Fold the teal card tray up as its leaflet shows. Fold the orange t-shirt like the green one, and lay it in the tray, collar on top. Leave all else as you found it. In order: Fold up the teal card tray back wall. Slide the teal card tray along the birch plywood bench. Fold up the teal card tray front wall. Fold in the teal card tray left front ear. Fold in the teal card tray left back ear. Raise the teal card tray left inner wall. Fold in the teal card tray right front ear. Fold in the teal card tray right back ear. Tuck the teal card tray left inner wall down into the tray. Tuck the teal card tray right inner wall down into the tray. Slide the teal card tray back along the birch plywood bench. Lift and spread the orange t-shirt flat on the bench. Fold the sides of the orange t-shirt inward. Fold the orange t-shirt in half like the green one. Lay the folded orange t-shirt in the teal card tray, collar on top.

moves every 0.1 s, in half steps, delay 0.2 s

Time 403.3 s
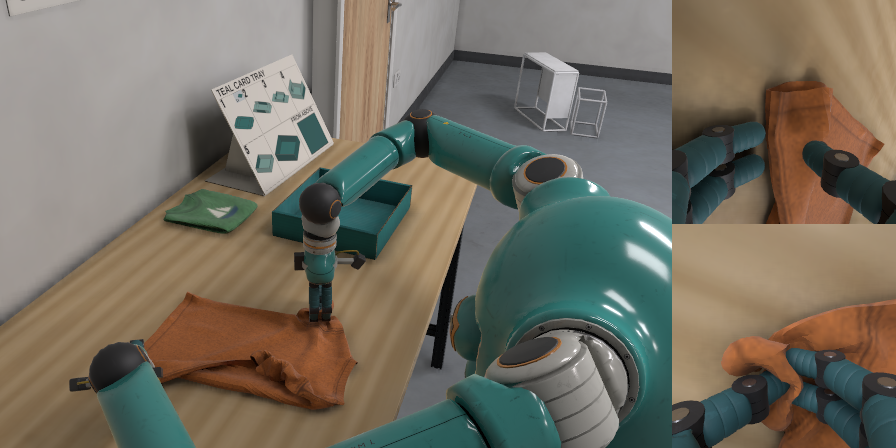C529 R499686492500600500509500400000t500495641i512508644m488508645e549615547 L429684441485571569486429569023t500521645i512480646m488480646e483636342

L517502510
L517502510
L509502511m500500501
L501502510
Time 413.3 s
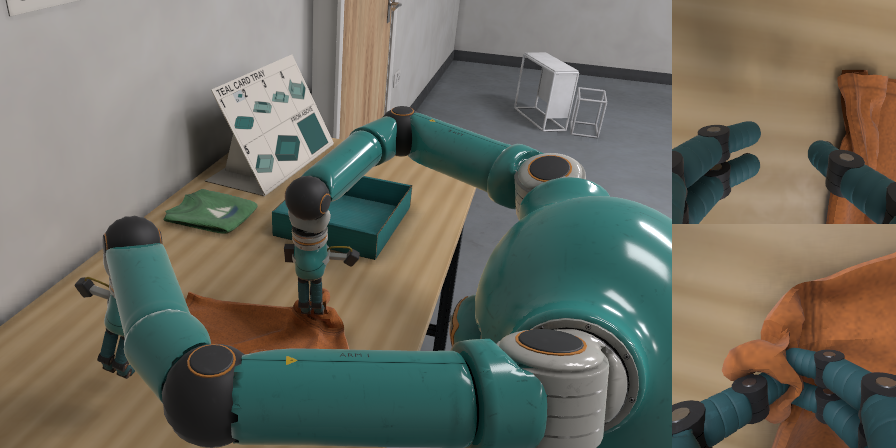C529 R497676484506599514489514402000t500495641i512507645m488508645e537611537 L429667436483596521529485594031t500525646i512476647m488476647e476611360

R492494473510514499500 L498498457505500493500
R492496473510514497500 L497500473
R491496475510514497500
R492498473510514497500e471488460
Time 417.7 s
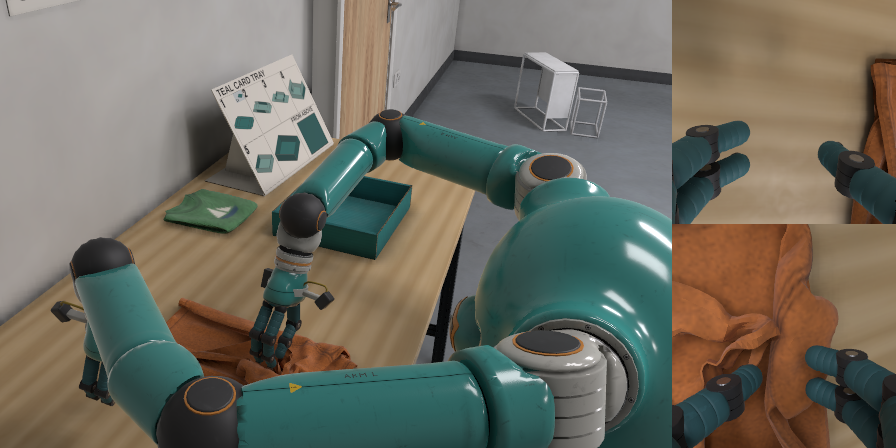C529 R481675451480592467456462419027t500477645i512522647m488521647e532610533 L428667425489596525529479594043t500531646i512470647m488470647e478611349

R451482562501498510500
R449494566501500508500
R447500568501500508500
R446500570501498510500
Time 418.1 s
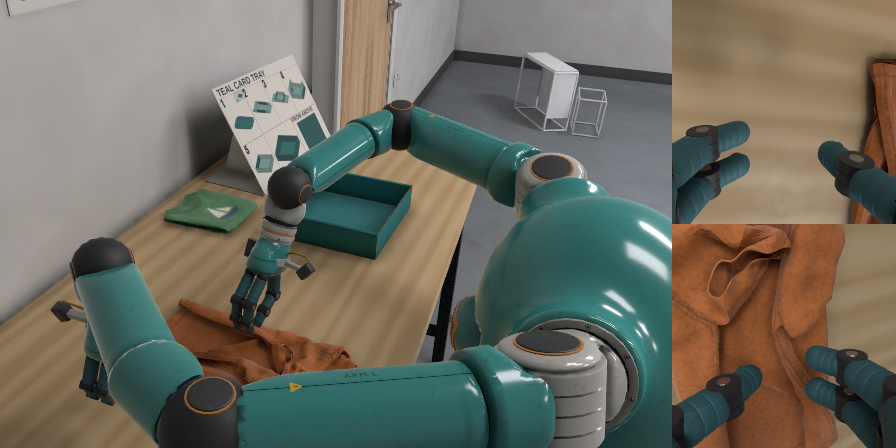C529 R470669464473591468460459418027t500477645i512522647m488521647e537607537 L428667425489596525529479594043t500531646i512470647m488470647e478611349

R448500570501498510500
R448500570501500508500e505504505
R446502570501500508500e500504500
R449498564501500508500
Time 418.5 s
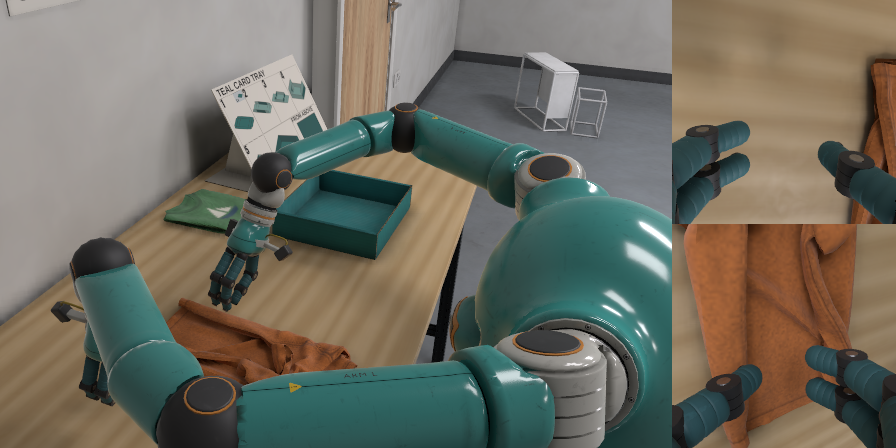C529 R459669479468589468463457417027t500477645i512522647m488521647e540610540 L428667425489596525529479594043t500531646i512470647m488470647e478611349

R471500538501500506500
R490500513
hold
hold
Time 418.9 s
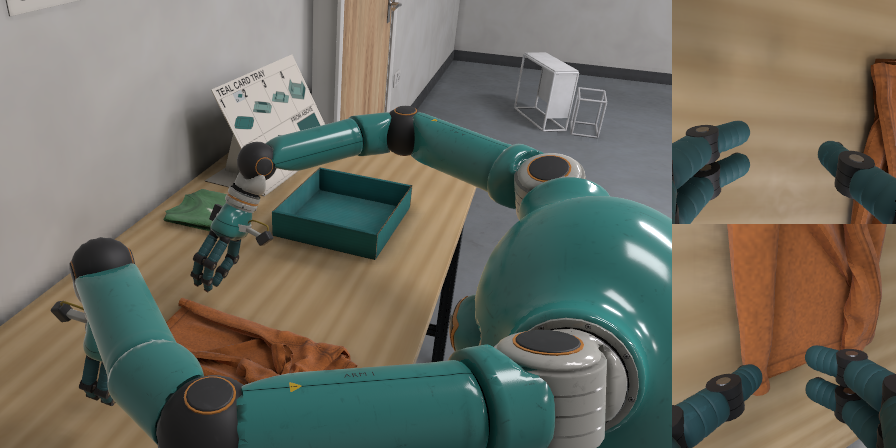C529 R449669492464588468466456417027t500477645i512522647m488521647e540611540 L428667425489596525529479594043t500531646i512470647m488470647e478611349

hold
hold
L529502496507508493500t500497499i500503499m500502499
L555502493514516486500t500486496i500511497m500510497
L564504492516520484500t500496499i500503499m500503499
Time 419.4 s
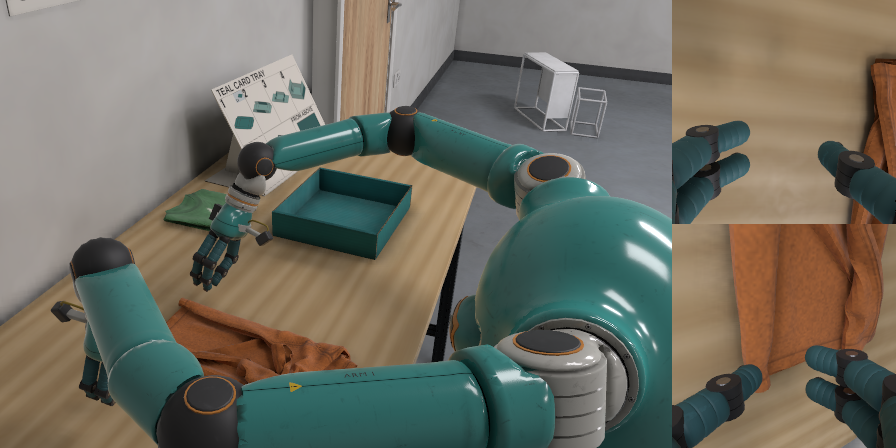C529 R449669492463587469466456417027t500477645i512522647m488521647e540611540 L428667425489596525529479594043t500531646i512470647m488470647e478611350

L563504498516520484500t500486496i500511497m500511498
L563506500516518484500t500505502i500497501m500498502
L562508502517518482500
L562508504515518482500i500495502
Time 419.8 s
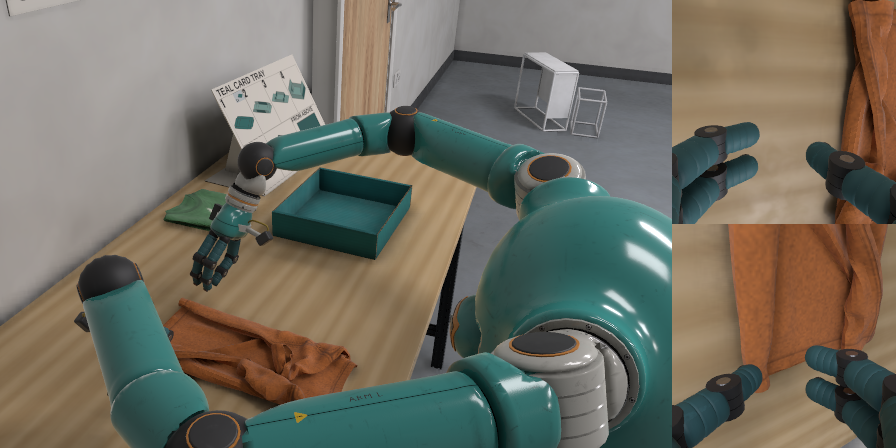C529 R449669492463587469466456417027t500477645i512522647m488521647e540611540 L441667424503593536538466586028t500522643i512477645m488476645e480614341

L564510506514520484500
L565512509516520484500
L567516511517518482500
L565518513516518484500
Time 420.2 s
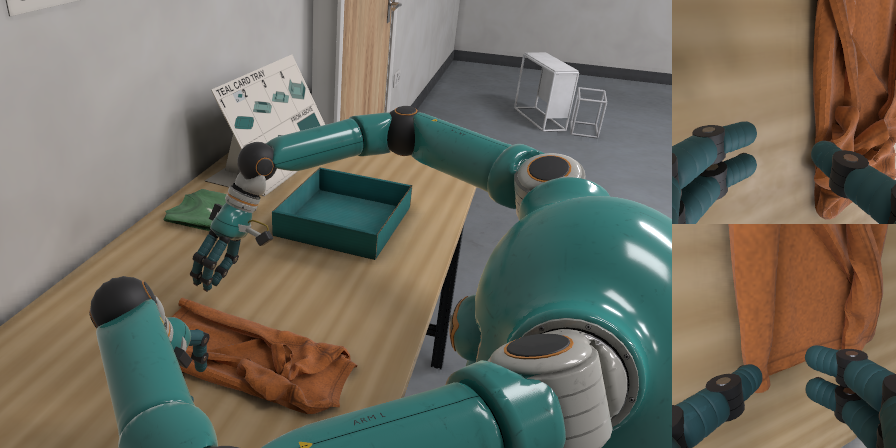C529 R449669492463587469466456417027t500477645i512522647m488521647e540611540 L455669425520587545544452576035t500527645i512474646m488475647e482618335

L560520516516518486500
L554522521510512489500
L545526526
L535536529
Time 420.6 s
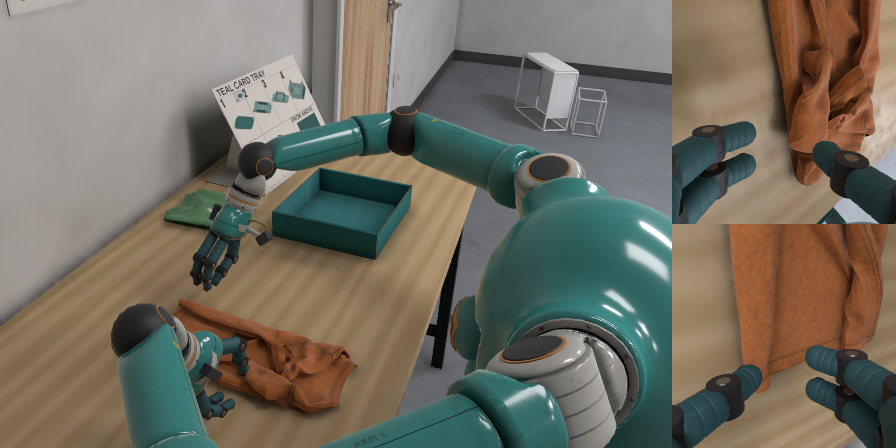C529 R449669492463587469466456417027t500477645i512522647m488521647e540611540 L470672428536578551547438563035t500527645i512474646m488474647e484625332

L526544530e496518518
L517536524
L510522515
L505516509
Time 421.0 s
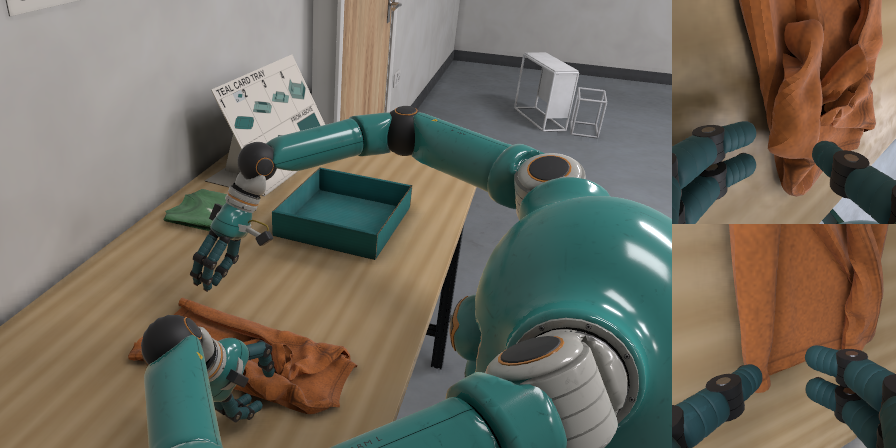C529 R449669492463587469466456417027t500477645i512522647m488521647e540611540 L478680434539577551546436561035t500527645i512474646m488474647e483629335

L505512507
hold
hold
hold
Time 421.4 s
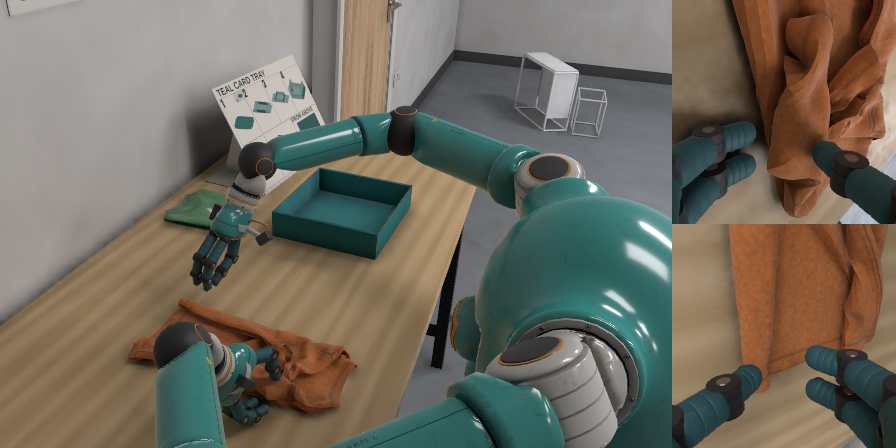C529 R449669492463587469466456417027t500477645i512522647m488521647e540611540 L480684436539577551546436561035t500527645i512474646m488474647e483631337

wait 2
L502500502504500497500t500498500i500502500m500502500
L501500504511500493500t500490497i500507498m500508498
L501500504513500492500t500481494i500515496m500515496
L502500502511500491500t500498500i500502500m500503500
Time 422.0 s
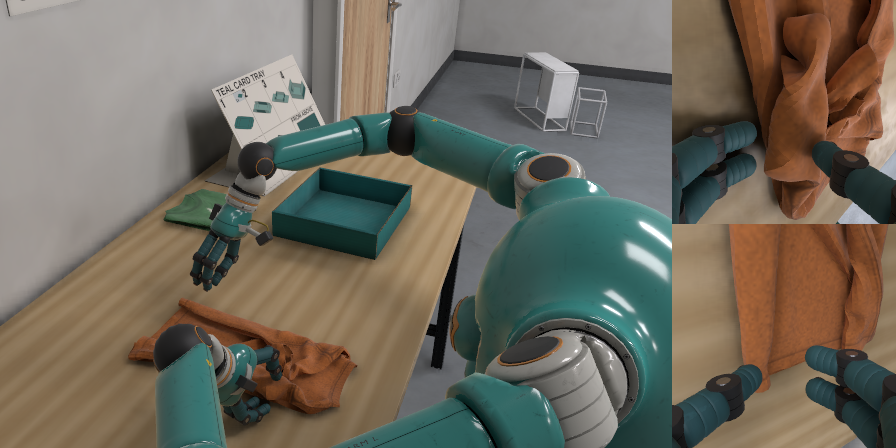C529 R449669492463587469466456417027t500477645i512522647m488521647e540611540 L480684437540575553545434560034t500526645i512475646m488475647e483632337

L502500502509500493500t500501503i500501502m500501502
L502502500507500495500t500501502i500500501m500501501
L502502500507500495500t500484494i500512496m500512496
L502502502507500495500t500471485i500523490m500523490
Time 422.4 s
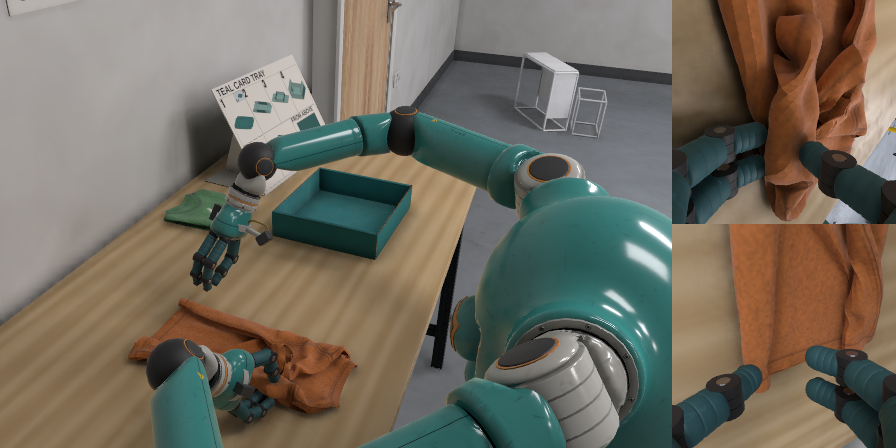C529 R449669492463587469466456417027t500477645i512522647m488521647e540611540 L481683437544568559541427554020t500519645i512481646m488482646e485635336

L500500502504500497500t500474485i500522490m500522490
L500500500t500486493i500514495m500514495
Lt500491496i500509497m500509497
Lt500489495i500510497m500510496
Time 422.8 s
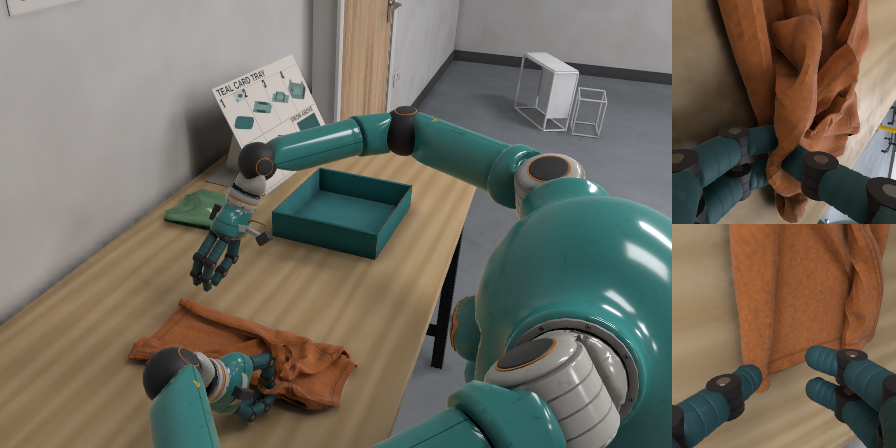C529 R449669492463587469466456417027t500477645i512522647m488521647e540611540 L481684438546565561539424552000t500505640i512492642m488492643e486637335

Lt500484491i500514494m500514493
Lt500482490i500516493m500516493
Lt500481489i500517492m500517492
Lt500480489i500517492m500518492
Lt500480488i500518491m500518491
hold
Lt500479487i500519491m500519490
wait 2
L502490502489498509500
L503482504478498515500
L505476509475496519500
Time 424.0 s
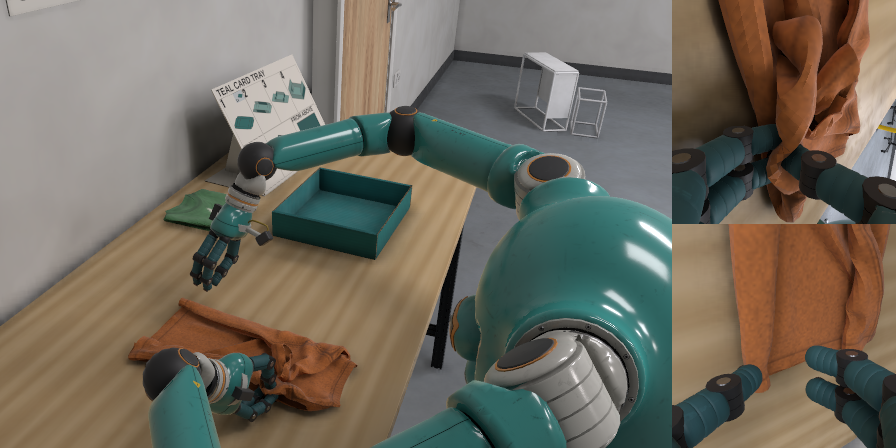C529 R449669492463587469466456417027t500477645i512522647m488521647e540611540 L481684438545566560539425553000t500505641i512492644m488493644e486637335

L507480509473496519500
L505482509473496521500
L507484511473496519500
L506486513471496518500
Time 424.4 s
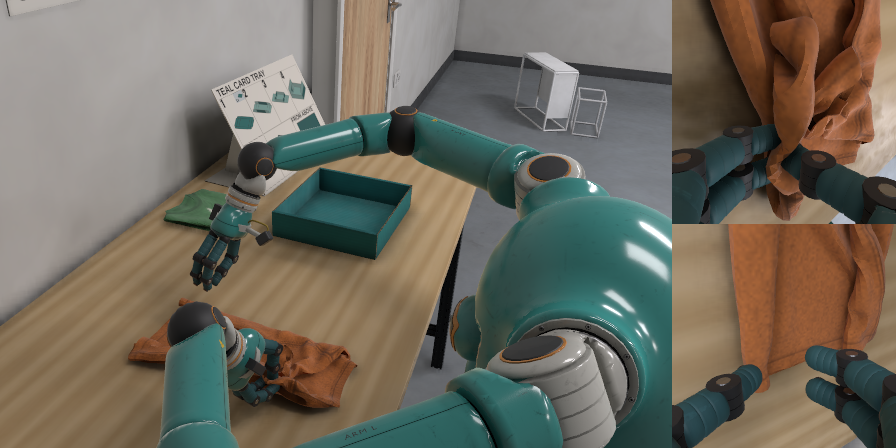C529 R449669492463587469466456417027t500477645i512522647m488521647e540611540 L482679439533582547547442566000t500505641i512492644m488493644e482628339

L508486515471496518500
L510486515473496519500
L510488517473496519500
L510492519471496518500e489462569
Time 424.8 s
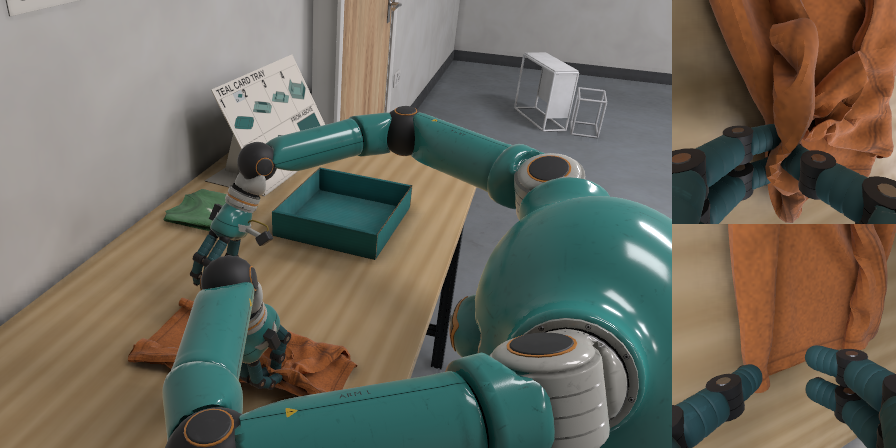C529 R449669492463587469466456417027t500477645i512522647m488521647e540611540 L483677442520593530552464578000t500505641i512492644m488493644e478619348

L510494519472496516500
L510496519472496516500
L508498519473496519500
L510500519473496519500
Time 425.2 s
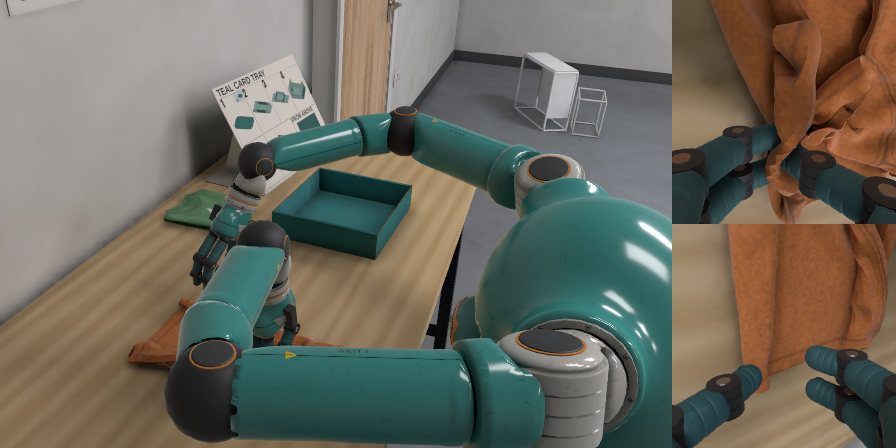C529 R449669492463587469466456417027t500477645i512522647m488521647e540611540 L485675445507599510553488584000t500505641i512492645m488493644e476612363

L509502521472496516500
L509504521472496516500
L509506521472496516500
L510506519472496516500m500520490
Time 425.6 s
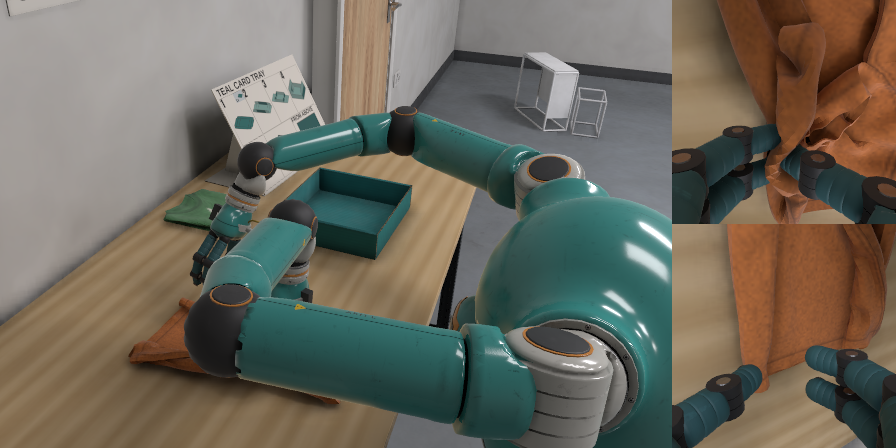C529 R449669492463587469466456417027t500477645i512522647m488521647e540611540 L486675449493599489550513586000t500505641i512492645m488493644e477608380

L510506519472496516500
L510508517472496516500
L510512517472496516500t500479487e540492580
L508514517472496514500e547488583
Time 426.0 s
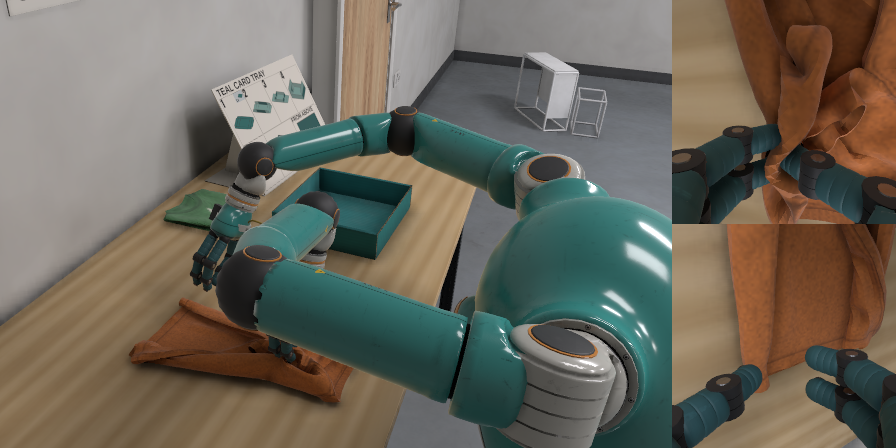C529 R449669492463587469466456417027t500477645i512522647m488521647e540611540 L488677453482593468545536582000t500505641i512492645m488493645e483606398

L506512517474496515500i500520490e551492575
L505506511483498510500e534496545
hold
hold
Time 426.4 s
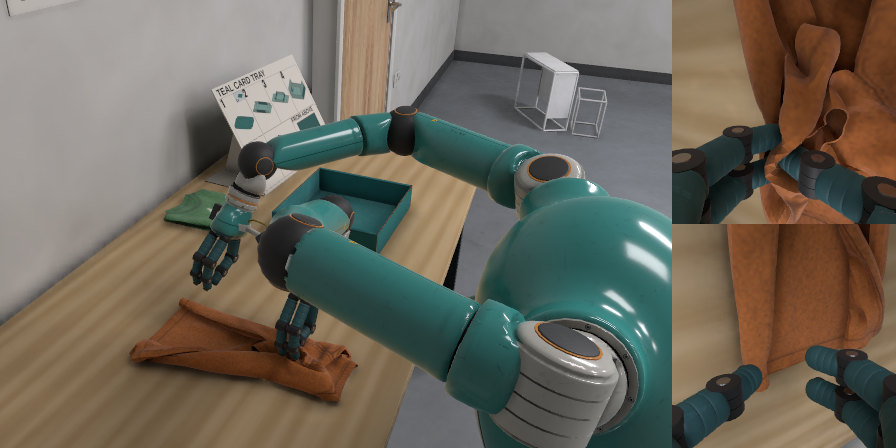C529 R449668492463587469466456417027t500477645i512522647m488521647e540611540 L490679456473582450537557573000t500504641i512492645m488493645e493605415

hold
hold
hold
L495498491513502494500
L490496481526502487500
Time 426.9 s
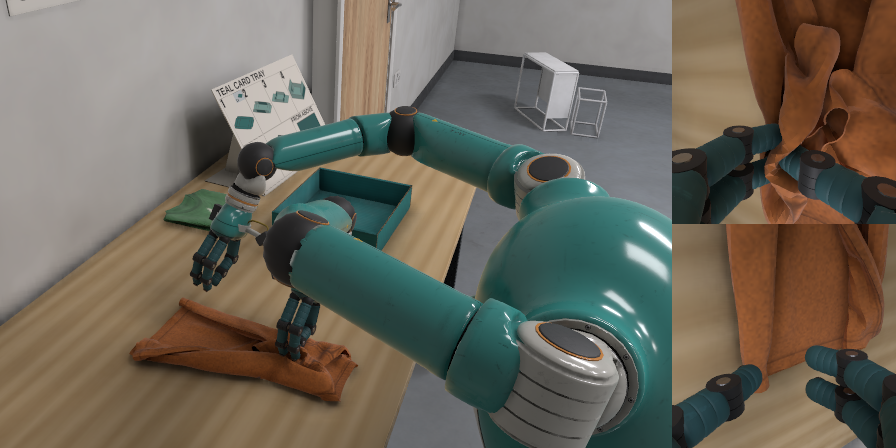C529 R449669492463587469466456417027t500477645i512522647m488521647e540611540 L490679456473582449537558573000t500504641i512492645m488493645e494605417

L489494474530502484500
L491496477528504484500
L491498477528504484500
L489500476530504484500
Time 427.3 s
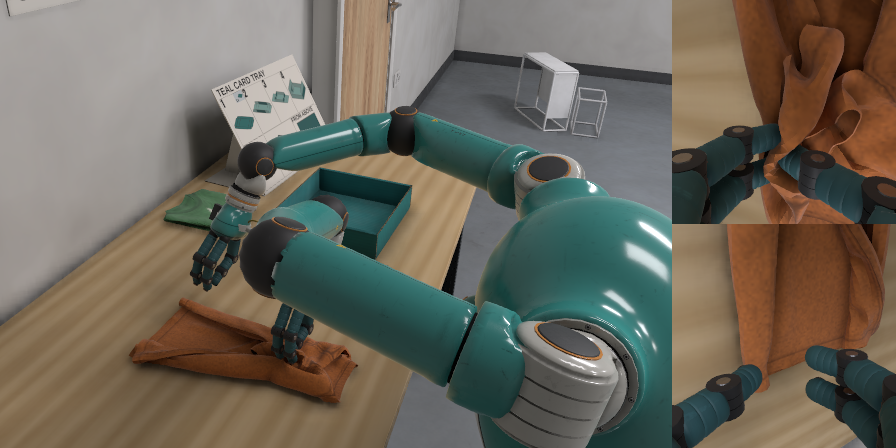C529 R449669492463587469466456417027t500477645i512522647m488521647e540611540 L488679453479590462542543580000t500505641i512492645m488493645e487602405

L489500476530502484500
L489500476528502484500
L489504476528504484500
L489506478528504484500
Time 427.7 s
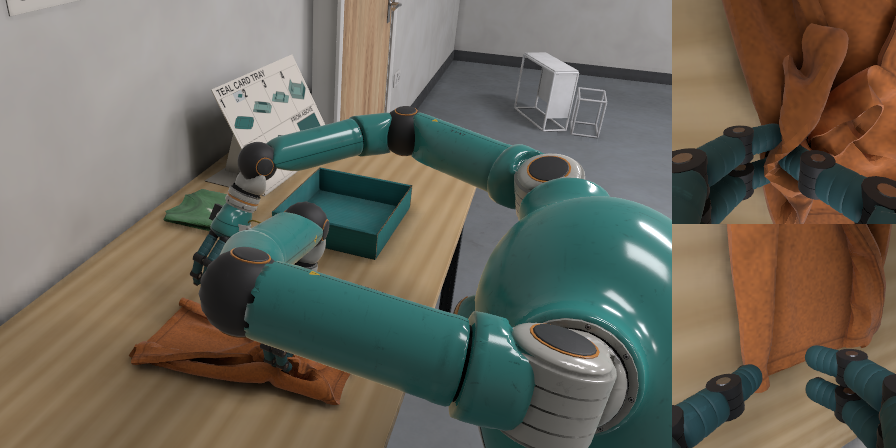C529 R449669492463587469466456417027t500477645i512522647m488521647e540611540 L486678448490598484548519586000t500505641i512492645m488493645e479602387

L491508479529504482500
L491510479529504482500
L489510478529504482500
L488510480529504482500
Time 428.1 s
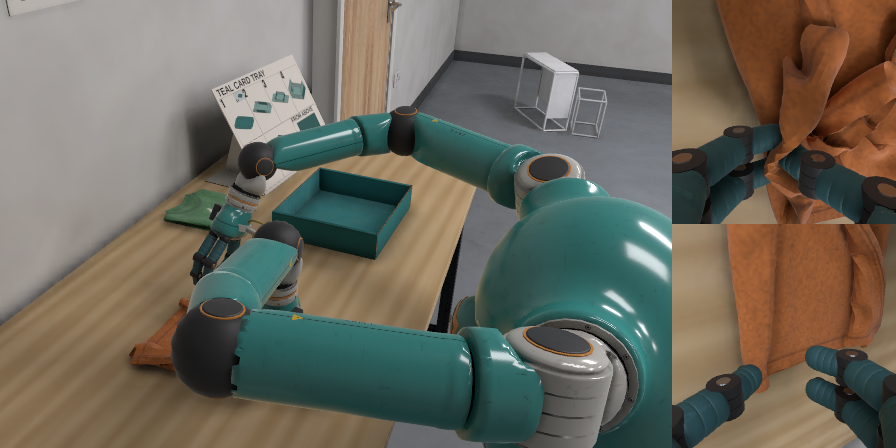C529 R449669492463587469466456417027t500477645i512522647m488521647e540611540 L484679444502600505551494586000t500505641i512492645m488493645e476606368

L490512481529504482500
L490514481529502482500
L490516483529502482500
L490516485526504483500
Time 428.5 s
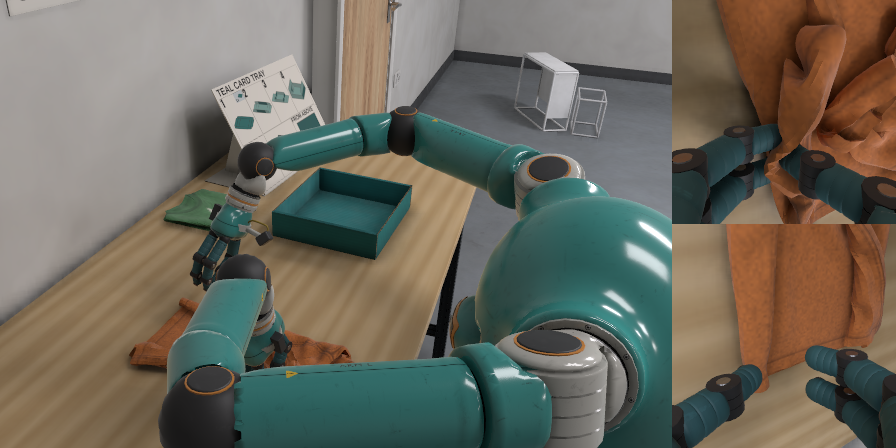C529 R449669492463587469466456417027t500477645i512522647m488521647e540611540 L482682440516595526551469580000t500505641i512493645m488493645e477613352

L493510491515502490500
hold
L500500500
L500500500500500500500
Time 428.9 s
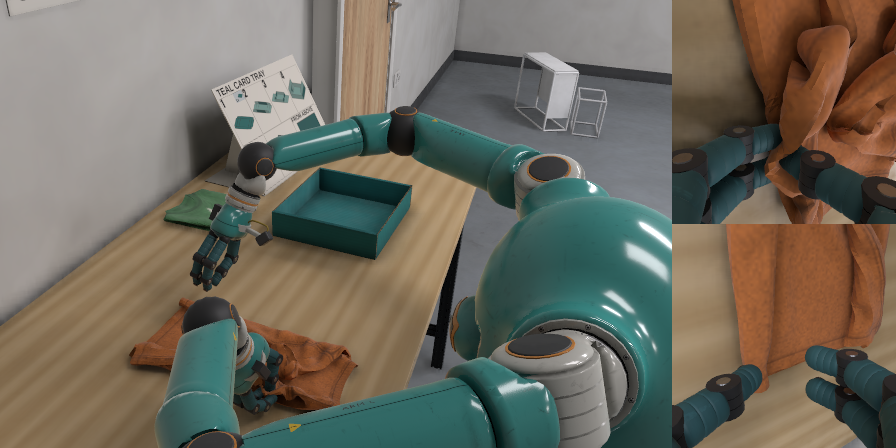C529 R449669492463587469466456417027t500477645i512522647m488521647e540611540 L481684437527587542548451573000t500505641i512493645m488493645e480620341

hold
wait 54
L496498497498504502500t500480488i500518491m500518491
L495496495498508502500t500483490i500515492m500516492
L495496495496506503500t500489494i500511495m500511495
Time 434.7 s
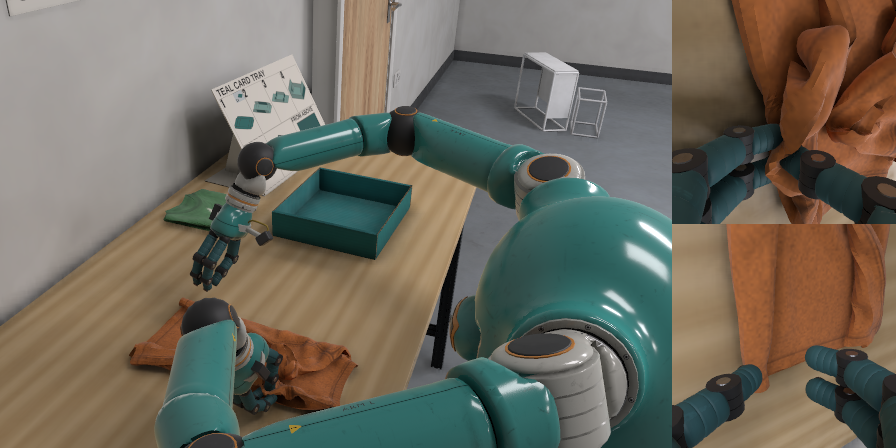C529 R449669492463587469466456417027t500477645i512522647m488521647e540611540 L481684437527587542548450573000t500505641i512493645m488493645e480620341

L496498497493502505500t500502500i500500499m500500499
L498498498491500505500t500511504i500493502m500492502e494482511
L498498500491500505500t500512504i500492502m500491502
L498496500491500507500t500515504i500489502m500488502
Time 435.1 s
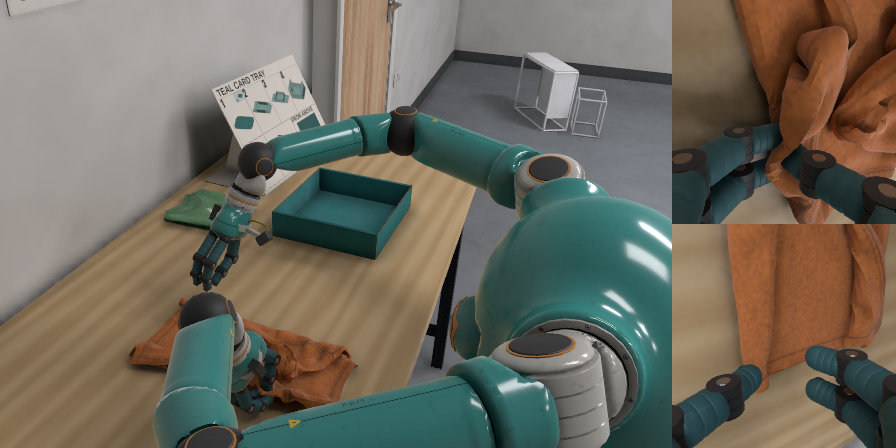C529 R449669492463587469466456417027t500477645i512522647m488521647e540611540 L479684436526589538552454572000t500506642i512492645m488492645e479618342

L498496498489500509500t500507501i500494500m500494500
L498494498489498509500t500505500i500494500m500494500
L498492500489498509500m500497500
L498490500489500507500t500503500i500496500m500497500
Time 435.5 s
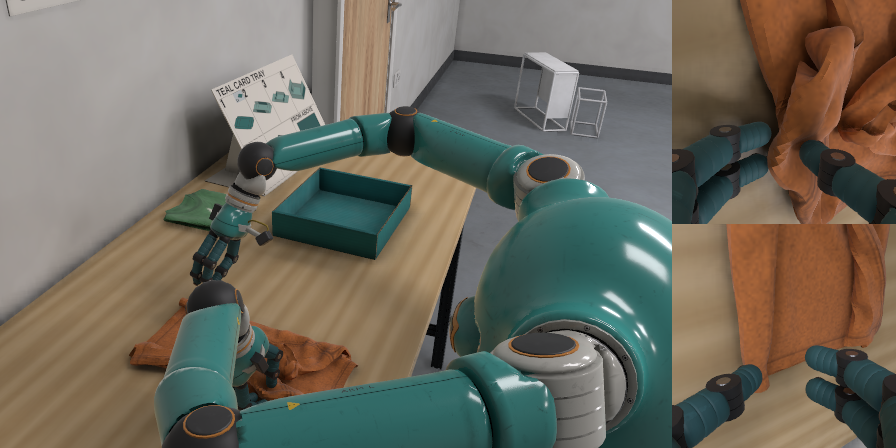C529 R449669492463587469466456417027t500477645i512522647m488521647e540611540 L479683436521593531554462575021t500520646i512483647m488482647e478615345

L498490500489500507500t500502500i500498500
L498494502493500505500
hold
L500500500
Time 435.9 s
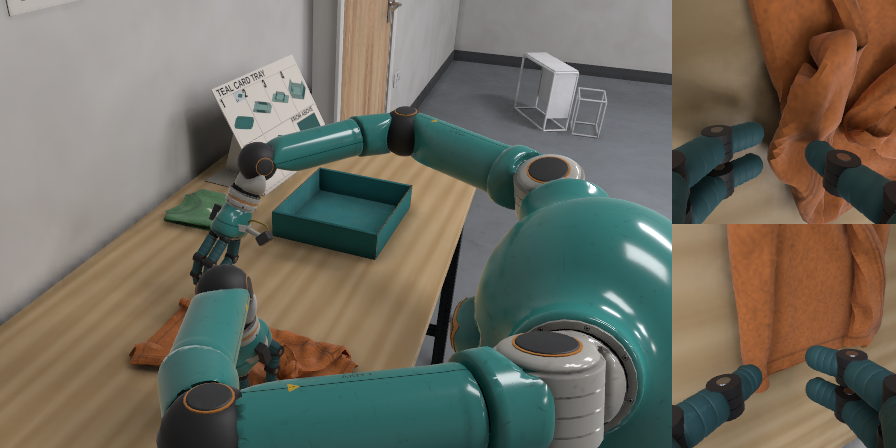C529 R449669492463587469466456417027t500477645i512522647m488521647e540611540 L478681436516596524555471579027t500523646i512479647m488479647e478612349

hold
Lt500499500
L498502500507500495500t500494498i500505499m500504499
L496504499516500488500t500497500i500503500m500503500
L496504497520500487500t500494498i500504499m500504499
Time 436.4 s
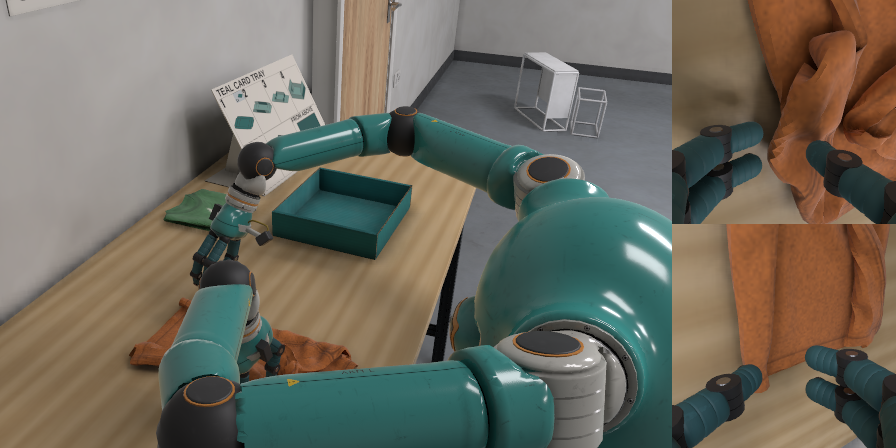C529 R449669492463587469466456417027t500477645i512522647m488521647e540611540 L478681436515596523555472578027t500523646i512479647m488478647e477611349

L498504498520500487500t500487496i500510497m500511497
L498504500518502488500t500497501i500504501m500504501
L500504500516502488500t500499502
L500502500513500490500t500501503i500501502m500501502
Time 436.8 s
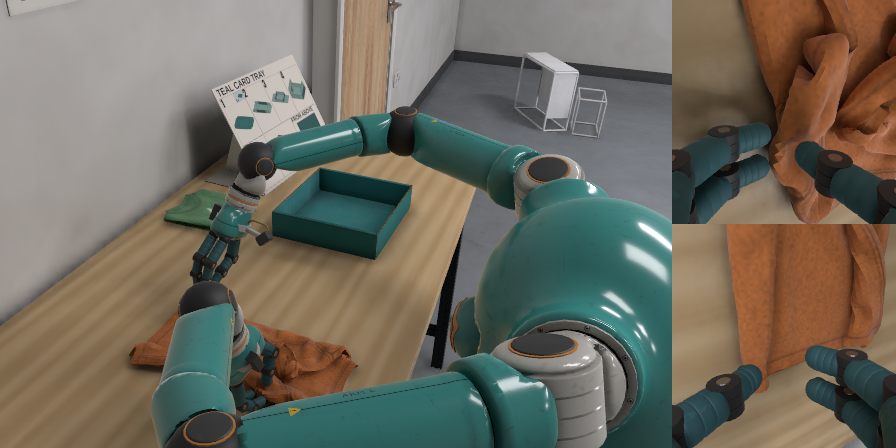C529 R449669492463587469466456417027t500477645i512522647m488521647e540611540 L478682436525590536552456574010t500513643i512486645m488486645e479616343

L500502498511500491500t500493498i500506498m500506498
L500502498511500493500t500480490i500517493m500517493
L500502498509500495500t500497499i500503499m500503499
L500500500t500491496i500508497m500507497
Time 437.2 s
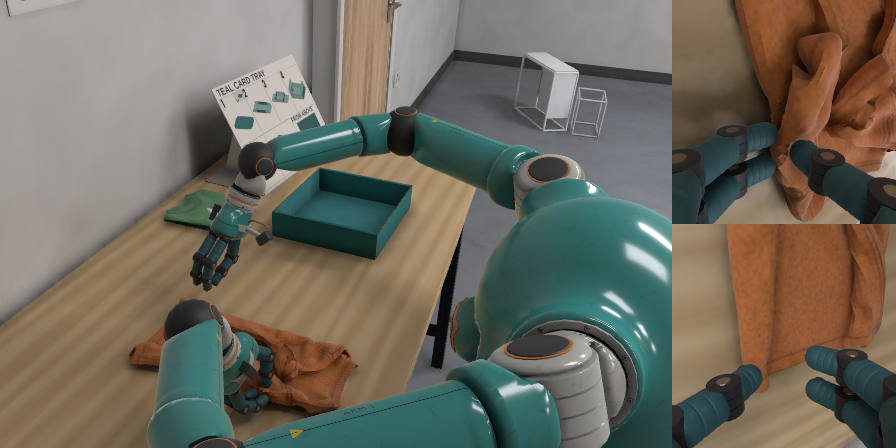C529 R449669492463587469466456417027t500477645i512522647m488521647e540611540 L478682436531584544549446569004t500510644i512489646m488489646e480620340

Lt500483491i500514494m500514494
Lt500482490i500515493m500515493
L500500500t500478486i500519490m500518491
Lt500477485i500520490m500519490
hold
Lt500477485
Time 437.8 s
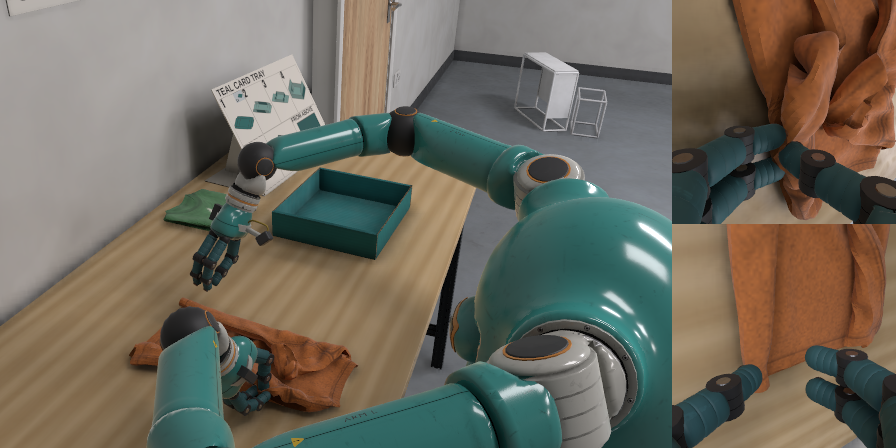C529 R449669492463587469466456417027t500477645i512522647m488521647e540611540 L478682436532582547548443567000t500505642i512493645m488494644e481621338

L502494502494498503500
L505484507485496510500i500520489
L509476511476496517500
L510476513471498520500
L512476518469500520500e484448562
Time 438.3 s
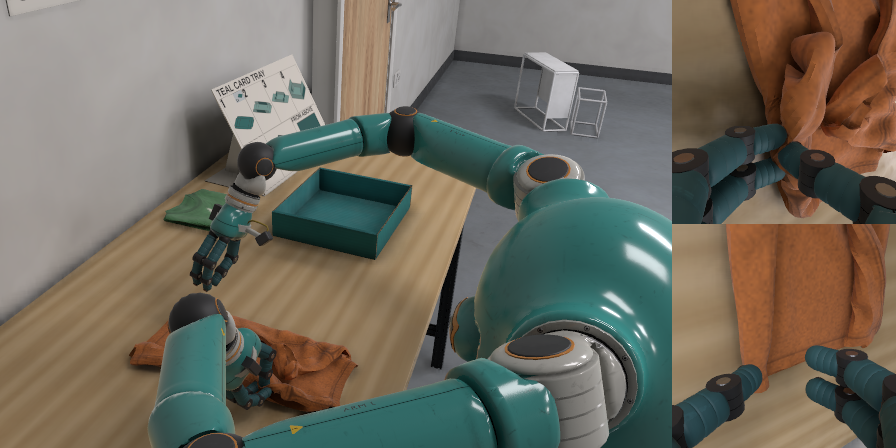C529 R449669492463587469466456417027t500477645i512522647m488521647e540611540 L479680436527587541549451572000t500505642i512493645m488494644e480618340

L512480520469500520500
L513484522469500522500
L515488524469500522500
L512490520476500517500
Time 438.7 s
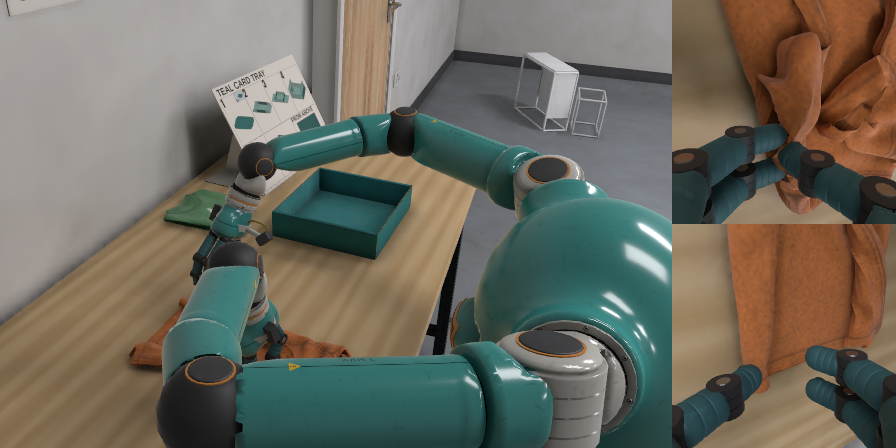C529 R449669492463587469466456417027t500477645i512522647m488521647e540612540 L481676440513597520555476580000t500505642i512493645m488494644e477608353

L505496511487500508500
hold
L500500498
hold
